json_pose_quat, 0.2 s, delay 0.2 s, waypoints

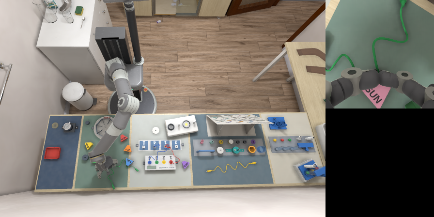R 729 -93 857, 26 6 -96, 40 -91 5, 0, tips 0 -12 159, 30 90 178, 0 6 162, -30 91 178. Base. Camera 767 264 2279, -33 5 -94, 6 100 3
{"arm": {"position": [0.729, -0.093, 0.857], "rotation": [0.005, -0.969, -0.208, -0.134], "gripper": 0.000, "thumb": [0.000, -0.012, 0.159], "index": [0.030, 0.090, 0.178], "middle": [0.000, 0.006, 0.162], "ring": [-0.030, 0.091, 0.178]}, "base": [0.000, 0.000, 0.000]}

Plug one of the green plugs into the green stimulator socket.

{"arm": {"position": [0.734, -0.088, 0.842], "rotation": [0.002, -0.969, -0.205, -0.135], "thumb": [0.000, -0.002, 0.152], "index": [0.030, 0.094, 0.176], "middle": [0.000, -0.010, 0.150], "ring": [-0.030, 0.093, 0.177]}}
